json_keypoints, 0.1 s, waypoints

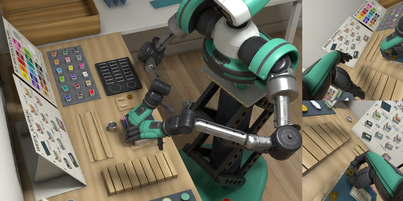R 456 -62 53, 0 -1 -100, 99 -10 0, 14, tips 14 32 124, 23 63 125, 6 60 124, -10 42 56, -22 42 51. L 539 90 206, 12 -19 -98, -56 80 -22, 96, tips 15 12 123, 21 -106 124, 4 -106 125, -13 -107 122, -28 -104 102. Base. Camera 1242 1022 1553, -44 -56 -70, -79 61 1
{"right": {"points": [456.0, -60.7, 172.5, 438.8, -59.9, 52.6, 472.6, -63.4, 52.5], "thumb": [14.3, 32.4, 124.0], "index": [23.1, 62.8, 125.1], "middle": [6.4, 59.9, 123.9], "ring": [-10.0, 42.2, 56.0], "little": [-21.9, 42.0, 50.7]}, "left": {"points": [524.7, 112.1, 323.5, 506.1, 135.8, 193.6, 571.5, 43.5, 219.3], "thumb": [15.1, 12.0, 123.1], "index": [21.1, -105.7, 124.2], "middle": [4.0, -106.2, 125.3], "ring": [-12.5, -106.9, 121.5], "little": [-28.1, -104.4, 102.2]}, "base": [0.0, 0.0, 0.000]}

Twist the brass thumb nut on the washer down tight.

{"right": {"points": [456.9, -58.5, 172.5, 439.5, -60.6, 52.5, 474.3, -59.4, 52.5], "thumb": [14.3, 31.3, 124.1], "index": [23.1, 63.8, 125.2], "middle": [6.3, 60.9, 124.0], "ring": [-10.5, 41.8, 56.6], "little": [-21.9, 41.0, 51.8]}, "left": {"points": [525.9, 112.6, 323.4, 507.3, 136.3, 193.6, 572.7, 44.0, 219.2]}, "base": [0.1, 0.0, 0.000]}
